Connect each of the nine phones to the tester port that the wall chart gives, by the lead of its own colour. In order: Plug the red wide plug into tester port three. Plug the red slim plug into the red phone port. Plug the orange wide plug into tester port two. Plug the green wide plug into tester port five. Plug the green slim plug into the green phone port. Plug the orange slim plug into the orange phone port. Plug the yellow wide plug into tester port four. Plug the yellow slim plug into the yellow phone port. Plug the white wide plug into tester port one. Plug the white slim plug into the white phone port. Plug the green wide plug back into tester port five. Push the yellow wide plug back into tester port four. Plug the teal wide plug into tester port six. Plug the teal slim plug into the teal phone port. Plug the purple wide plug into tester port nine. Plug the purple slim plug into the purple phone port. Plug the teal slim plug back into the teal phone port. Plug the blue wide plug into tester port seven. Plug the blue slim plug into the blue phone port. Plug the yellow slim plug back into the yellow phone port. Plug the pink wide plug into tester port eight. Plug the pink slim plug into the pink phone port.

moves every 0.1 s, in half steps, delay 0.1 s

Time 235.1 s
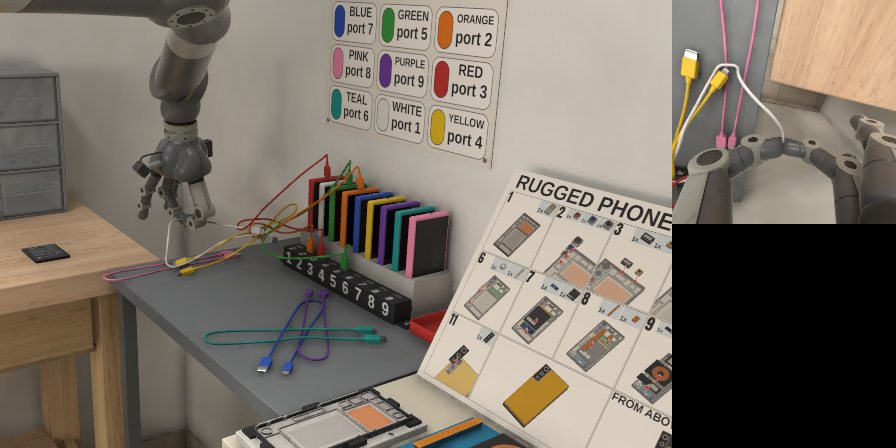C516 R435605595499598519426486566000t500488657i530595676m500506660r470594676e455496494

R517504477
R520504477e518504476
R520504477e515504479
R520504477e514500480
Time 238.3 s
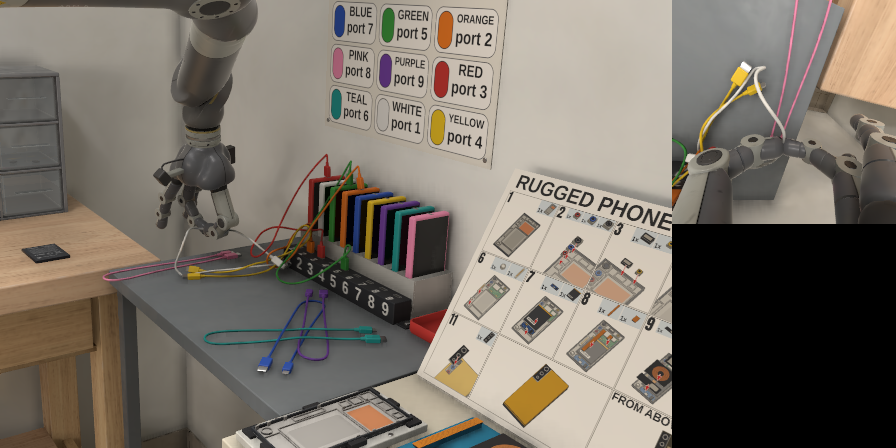C516 R447603580499598519426486566000t500488657i530595676m500506660r470594676e465492479

R508464494500500500500
R508464494
R511464494
R511466494e506486484
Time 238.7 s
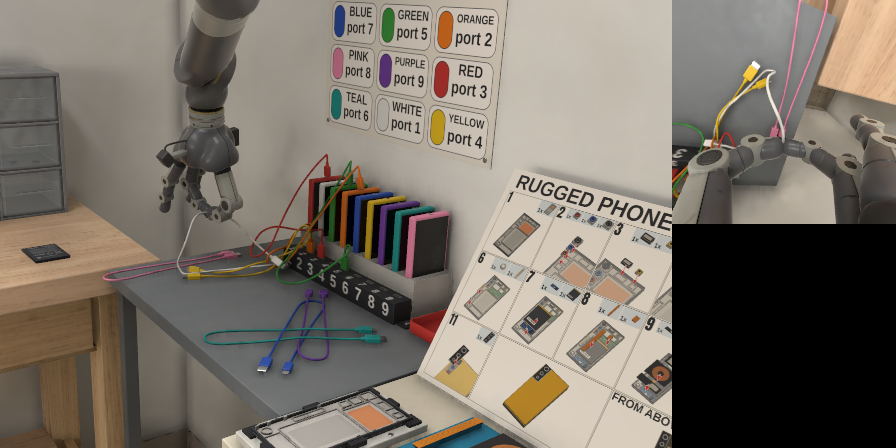C516 R449594578499598519426486566000t500488657i530595676m500506660r470594676e466487477

R512468492
R512470489
R511468491
R512470492
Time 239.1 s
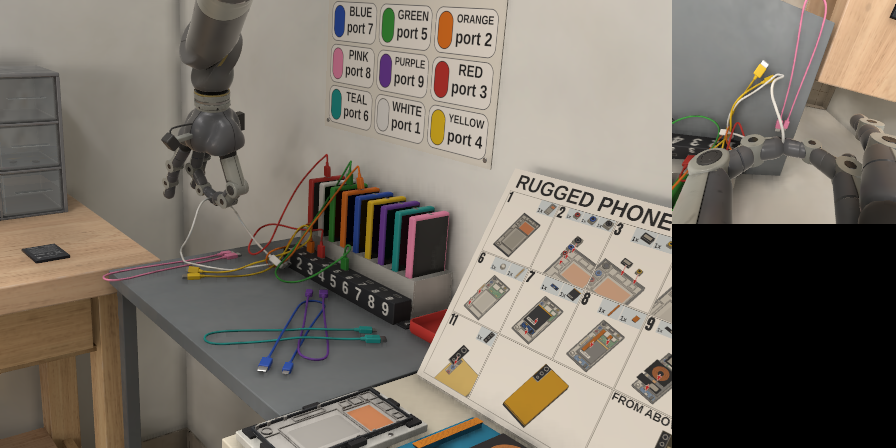C516 R452587576499598519426486566000t500488657i530595676m500506660r470594676e467483473

R513470490
R513470490
R513470490e504488483
R511474491
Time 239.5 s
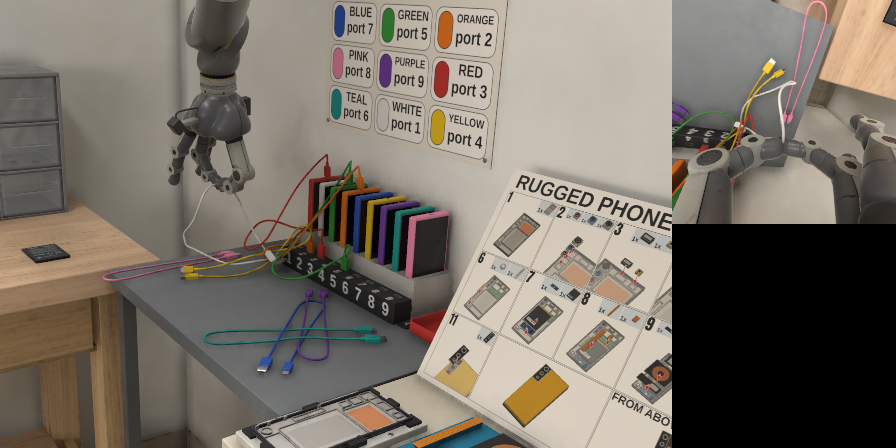C516 R455580574499598519426486566000t500488657i530595676m500506660r470594676e468478470

R507486495
hold
R499500502
hold
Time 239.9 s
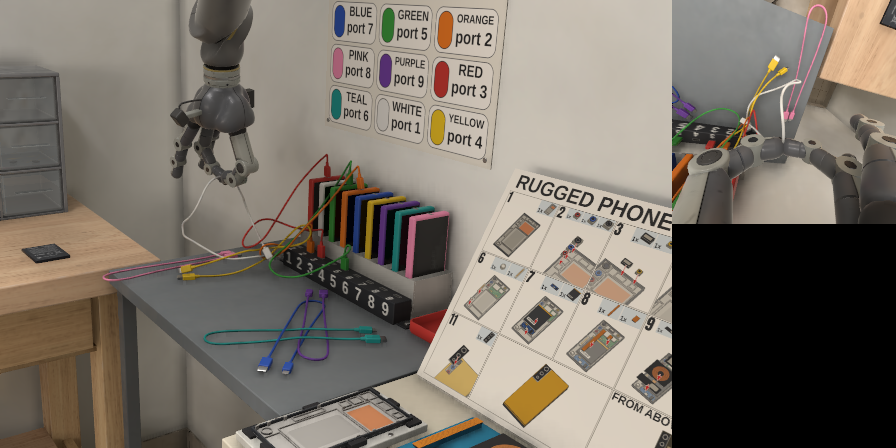C516 R456578573499598519426486566000t500488657i530595676m500506660r470594676e468476468

hold
hold
R497490500
R496480502
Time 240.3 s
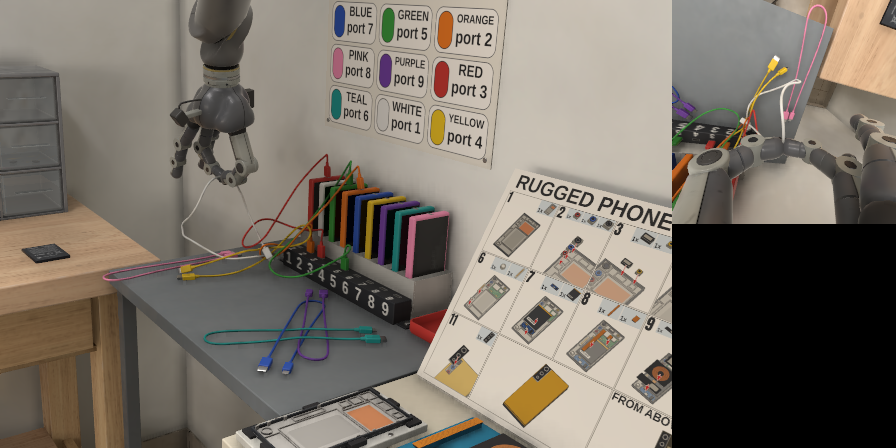C516 R456578573499598519426486566000t500488657i530595676m500506660r470594676e468476468

R495476503
R493478502
R493480502
R495478503
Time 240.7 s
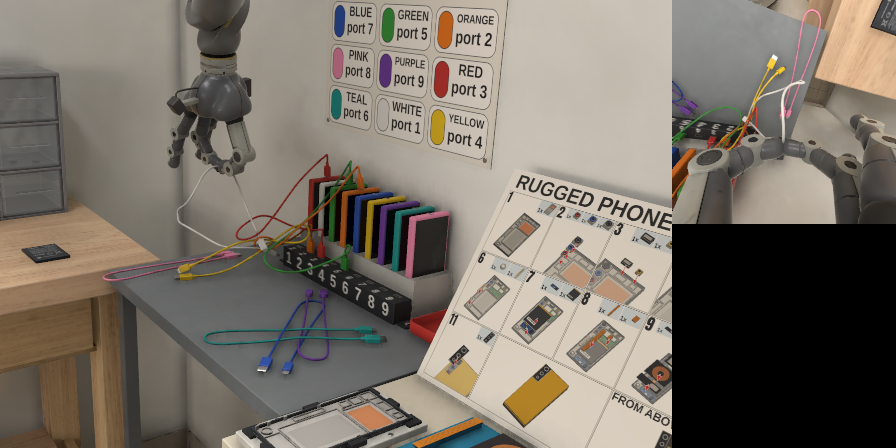C516 R454573574499598519426486566000t500488657i530595676m500506660r470594676e467473468

R495476503e490472505
R495478503e488468505
R495478503e490476502
R496482502
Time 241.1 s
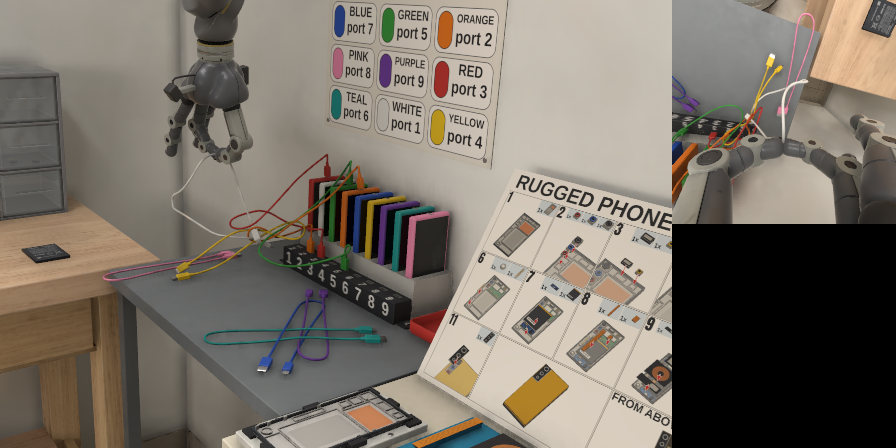C516 R453568574499598519426486566000t500488657i530595676m500506660r470594676e466468469

R499488502
R500496500
hold
hold
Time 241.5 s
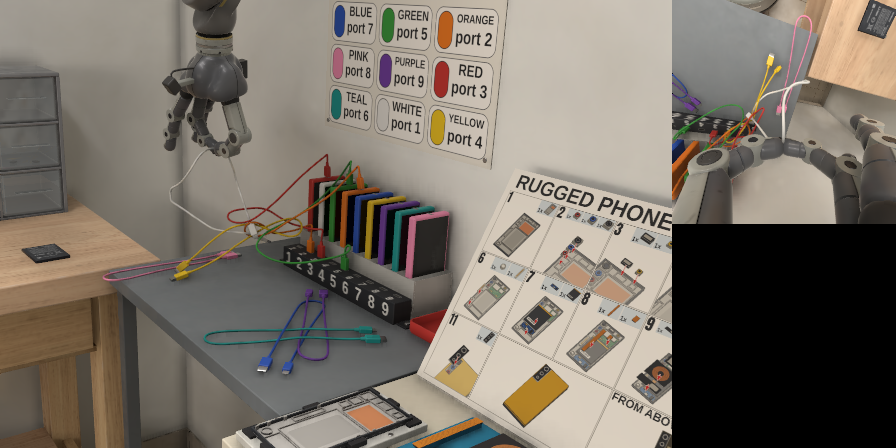C516 R453566575499598519426486566000t500488657i530595676m500506660r470594676e465466469

hold
hold
hold
hold
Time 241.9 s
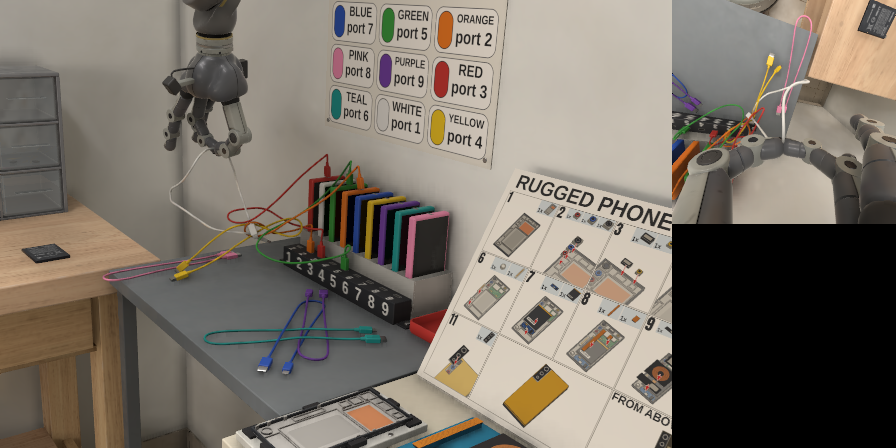C516 R453566575499598519426486566000t500488657i530595676m500506660r470594676e465466469

hold
R504490493
R506480487
R509474484
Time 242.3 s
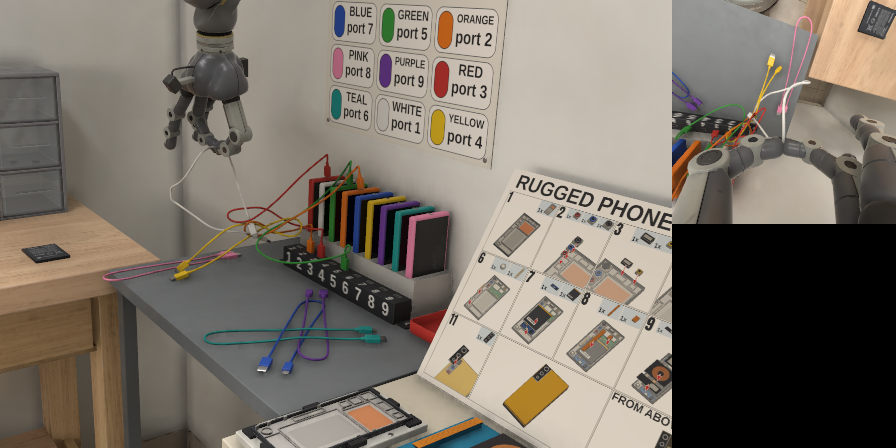C516 R453564574499598519426486566000t500488657i530595676m500506660r470594676e465465468

R509474487
R508476488
R507476485
R509476484e504490480
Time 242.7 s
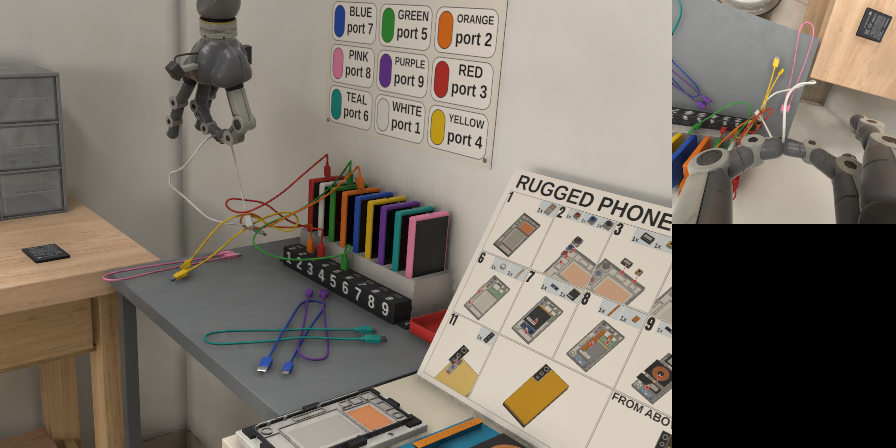C516 R455559571499598519426486566000t500488657i530595676m500506660r470594676e465461464

R509476484
R509478487
R506480490
R504488493
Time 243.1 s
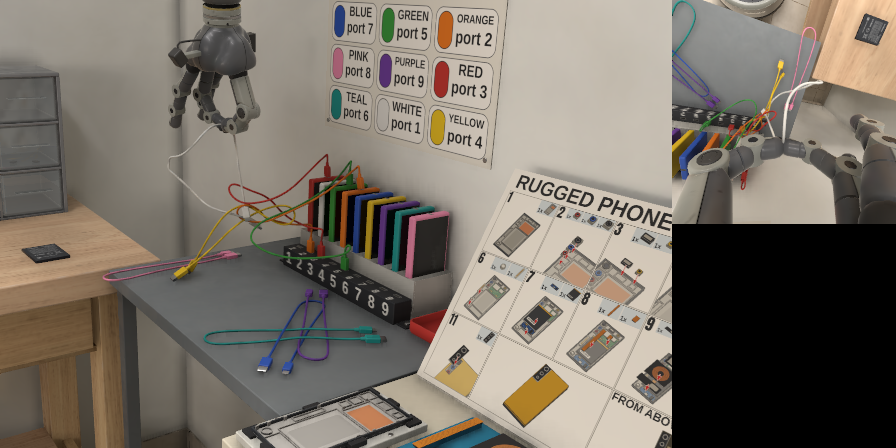C516 R457554567499598519426486566000t500488657i530595676m500506660r470594676e465458460

hold
hold
hold
hold
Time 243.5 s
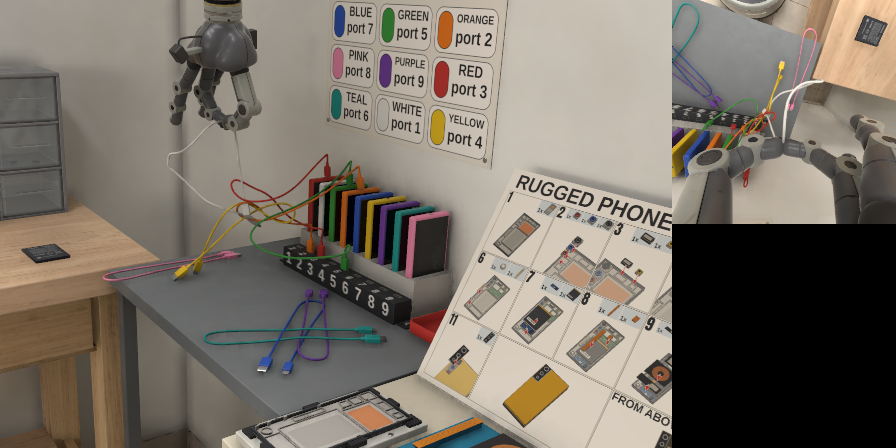C516 R457553567499598519426486566000t500488657i530595676m500506660r470594676e465457459

hold
hold
hold
hold
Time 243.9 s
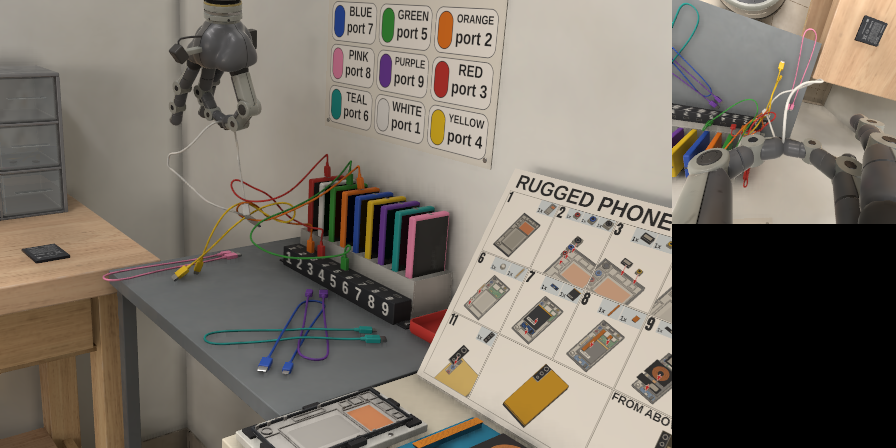C516 R457553567499598519426486566000t500488657i530595676m500506660r470594676e465457459

R496520505
R493544508e505526515
R492556512e508534515
R492556512e507532516
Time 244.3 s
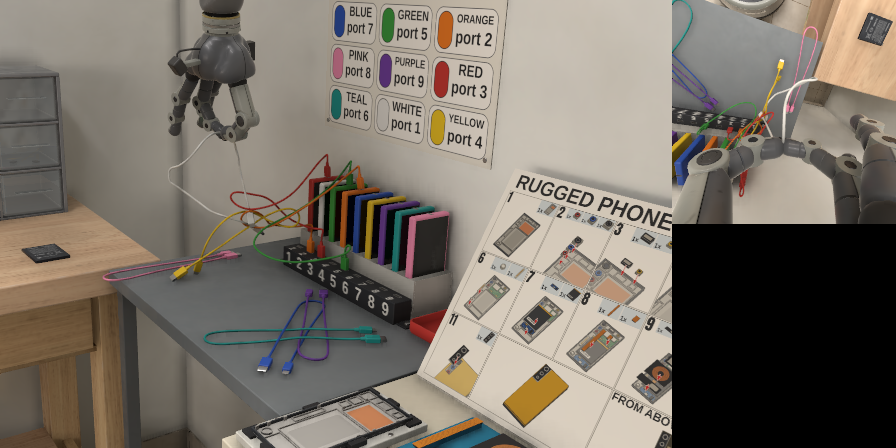C516 R457559568499598519426486566000t500488657i530595676m500506660r470594676e466460461

R491554511e504530520
R492556509
R495558509
R496556507501502498500
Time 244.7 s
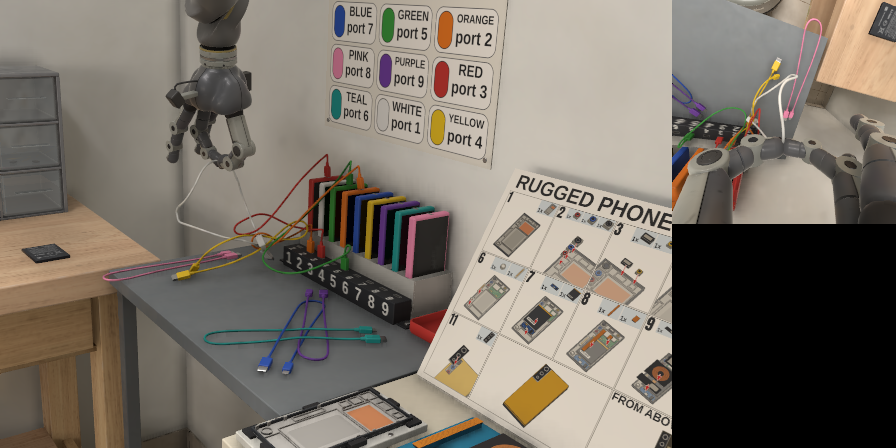C516 R455572570498598519426486566000t500488657i530595676m500506660r470594676e467467465

R497550503501508498500
R499542502501514498500e489494522
R502538501501520498500e479474527
R503536500501522498500e474470533
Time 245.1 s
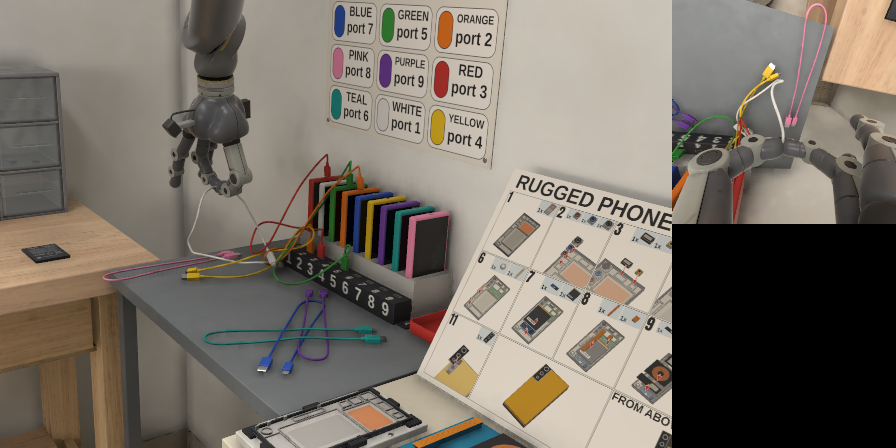C516 R455583571501598519432487572000t500488657i530595676m500506660r470594676e466470470

R503538497501522498500e465462541
R503538497501522498500e449450554
R504534498501522498500e438450563
R506532500501522498500e437462562
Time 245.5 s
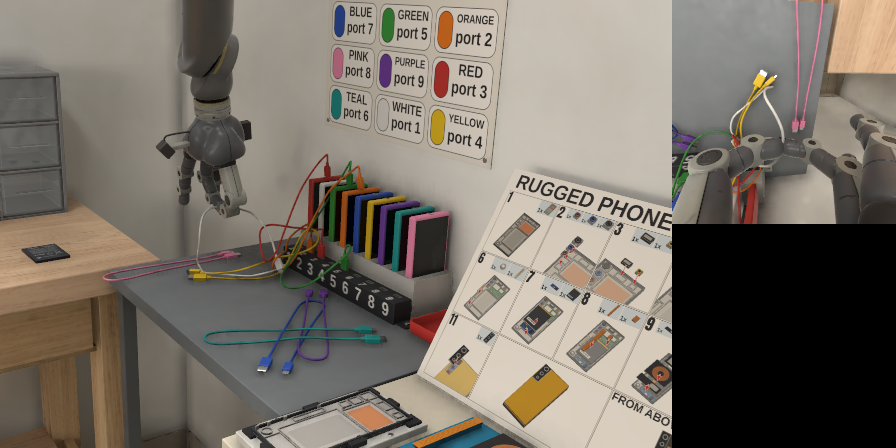C516 R455592571505598519445487583000t500488657i530595676m500506660r470594676e457462480

R507534498501522498500e439474558
R505536497501522498500e442486555
R505534497501522498500e443494554
R504536495500520500500e449502551
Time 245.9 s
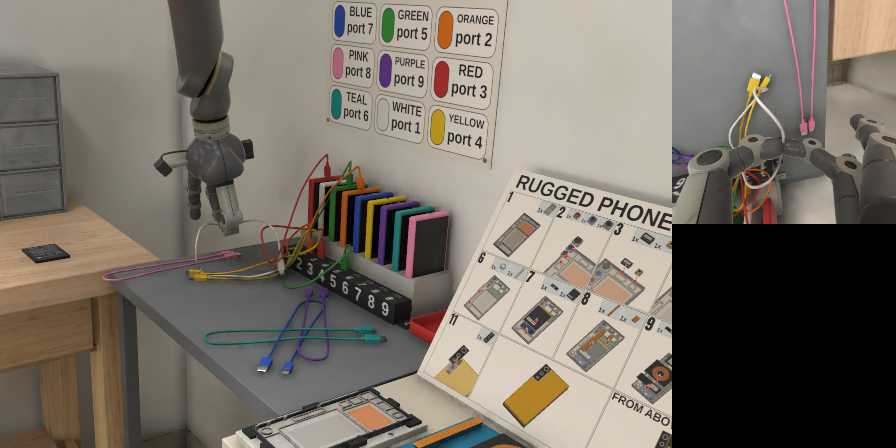C516 R457600571509598519460486591000t500488657i530595676m500506660r470594676e444456493

R504530498500518497500e458506543
R504524498500516497500e467508532
R501514498e479506519
R500504500
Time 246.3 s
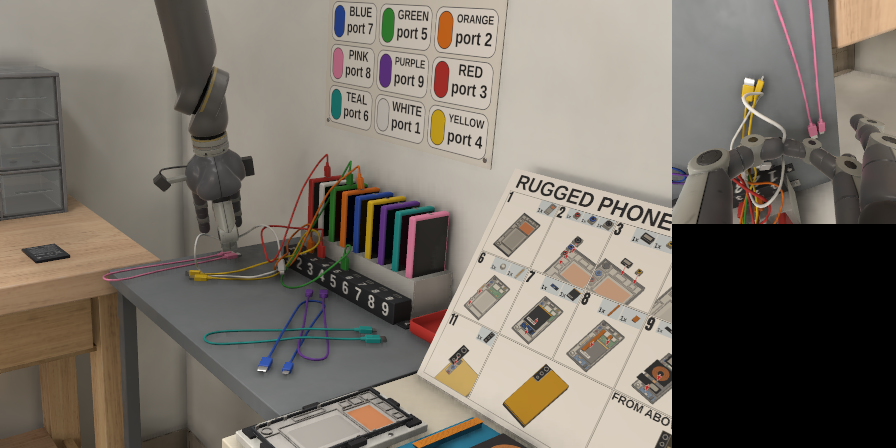C516 R458606570512598518473486595000t500488657i530595676m500506660r470594676e435457502

hold
hold
R492500512500506500500
R486500525500510500500
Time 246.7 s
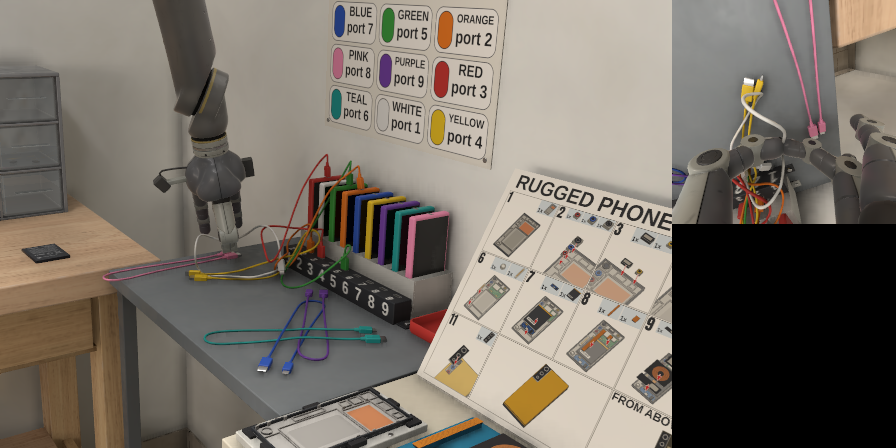C516 R458606570513598518473486595000t500488657i530595676m500506660r470594676e434458503

R485502529500510500500
R485502529500512500500
R487500528500512500500
R485500529501510498500
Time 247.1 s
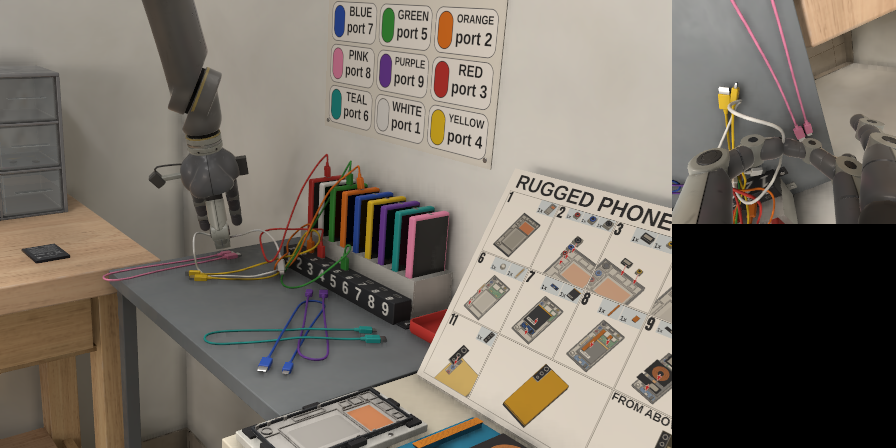C516 R454606577514598517482486597000t500488657i530595676m500506660r470594676e427459508

R490502523503508500500
R495502512
hold
hold
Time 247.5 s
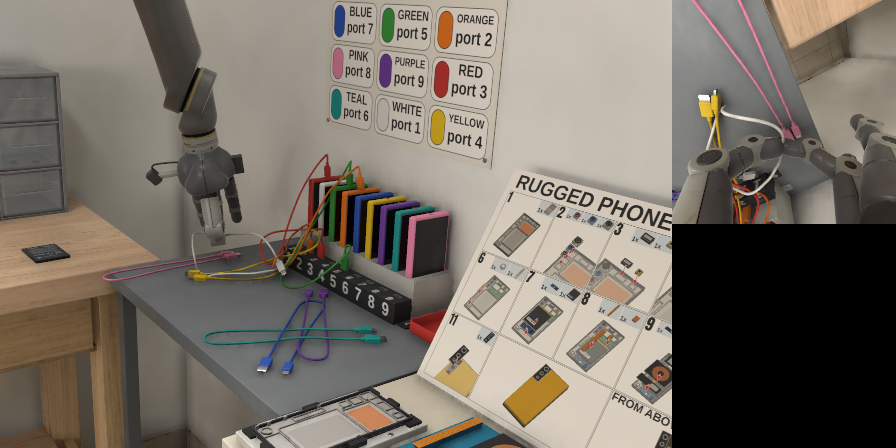C516 R453607581514598517487485598000t500488657i530595676m500506660r470594676e423461512

hold
hold
hold
hold
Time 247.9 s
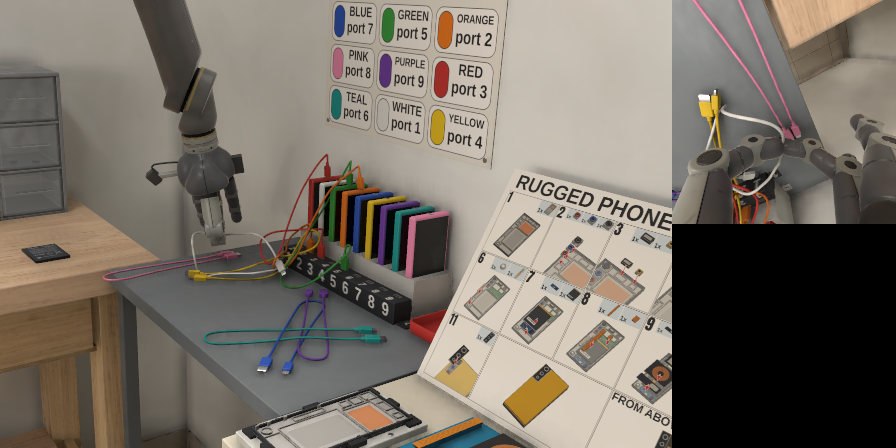C516 R453606581515597517486485598000t500488657i530595676m500506660r470594676e422461512

hold
Rt500507496i500504498m500489493r500504498
Rt500500498i500515492m500499497r500516492
Rt500493501i500522487m500509500r500521488
Rt500491501m500512500r500522486
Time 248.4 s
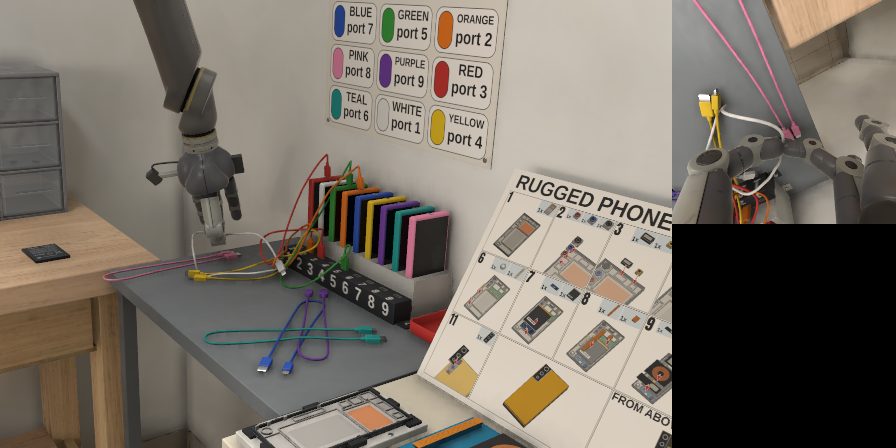C516 R453606581515597517486485598000t500488657i530604672m500507659r470604672e423461512

Rt500491501i500515489m500512501r500517487
Ri500511491m500507500
Rt500498500m500502501
hold
